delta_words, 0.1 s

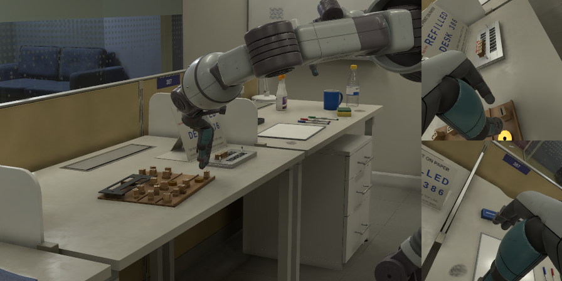R 331 268 2578, 0 100 0, -81 0 59, 119, tips 21 -14 152, 30 130 154, 6 130 155. L -23 492 2048, -1 100 1, -18 1 -98, 14, tips 21 -34 153, 23 -83 155, 8 -55 93. Base. Camera 555, 0 20 98, 100 0 0

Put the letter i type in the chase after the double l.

R right 0i500500500 L down 5 near 1 tipaway 0t500500500i500500500m500500500 B500500500
